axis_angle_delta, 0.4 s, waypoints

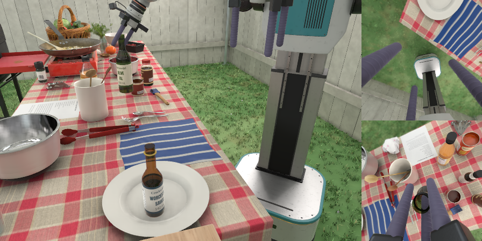R 433 -665 278, 37 -45 -81, -41 -87 29, 35. L 629 -24 365, 0 0 -100, 0 -100 0, 116. Camera 1279 137 499, -77 -45 -46, -50 87 -1

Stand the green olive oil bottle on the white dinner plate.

right position: 6.9 15.1 0.3; rotation: 0.01 0.01 1.00 14.9; gripper: 0.0
left position: 0.0 0.1 0.0; rotation: -0.68 -0.74 0.03 0.2
